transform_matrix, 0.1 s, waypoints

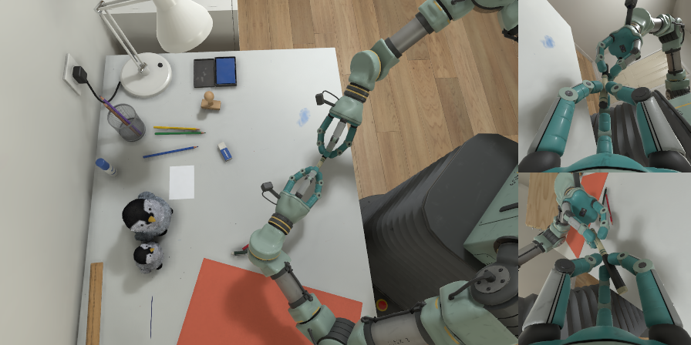R 456 101 145, -22 83 -52, 13 -50 -85, 11, tips 0 -13 147, 12 7 147, -12 6 147. L 447 172 134, 14 -99 -3, 1 -2 100, 8, tips 0 10 147, 10 -6 147, -12 -7 147. Camera 391 480 962, 19 -24 -95, -75 -66 2
right matrix: 0.965 0.133 -0.224 0.456 0.261 -0.501 0.825 0.101 -0.002 -0.855 -0.519 0.145; gripper: 0.011; thumb: 0.000 -0.013 0.147; index: 0.012 0.007 0.147; middle: -0.012 0.006 0.147
left matrix: 0.991 0.005 0.136 0.447 0.137 -0.025 -0.990 0.172 -0.002 1.000 -0.025 0.134; gripper: 0.008; thumb: 0.000 0.010 0.147; index: 0.010 -0.006 0.147; middle: -0.012 -0.007 0.147

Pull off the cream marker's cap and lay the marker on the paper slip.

right matrix: 0.965 0.134 -0.225 0.457 0.261 -0.501 0.825 0.102 -0.002 -0.855 -0.518 0.145; gripper: 0.000; index: -0.003 0.004 0.140; middle: 0.002 0.004 0.140
left matrix: 0.989 0.003 0.145 0.448 0.145 -0.029 -0.989 0.172 0.001 1.000 -0.029 0.135; gripper: 0.007; thumb: 0.000 -0.009 0.134; index: -0.017 0.010 0.126; middle: 0.015 0.008 0.127
